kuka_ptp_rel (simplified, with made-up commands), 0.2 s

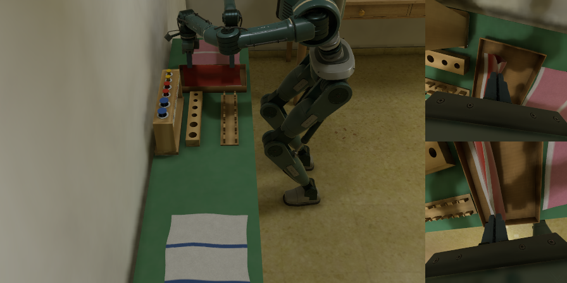R joints 78 12 -92 105 -103 81 -87, 349 58 103, -1 14 -99, 1 -99 -14, 2. L joints 83 11 -93 69 80 -90 59, 531 54 104, 1 15 -99, 0 -99 -15, 2. Torso joints 348. Base. Camera 339 1666 1195, 5 -72 -69, -100 -3 -4

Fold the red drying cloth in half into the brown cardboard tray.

R: PTP_REL {A1 -1.47, A2 2.94, A3 -0.44, A4 1.72, A5 -1.50, A6 -2.43, A7 -0.89}
R: GRIP(4.1)
L: PTP_REL {A1 -0.68, A2 -3.38, A3 -1.16, A4 -3.35, A5 -1.10, A6 -0.55, A7 0.29}
L: GRIP(4.7)
